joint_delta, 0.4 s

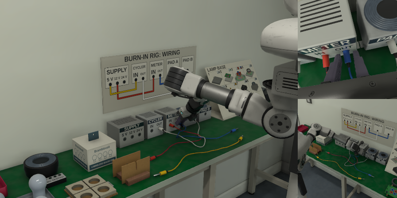R joints -19 104 114 99 124 58 -91, 844 -242 49, 63 -7 -77, -11 -99 0, 26. Torso joints 617. Base. Camera -127 924 637, 68 -67 -29, -70 -72 0

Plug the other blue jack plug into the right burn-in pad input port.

R452538472580487466552500 B500500500
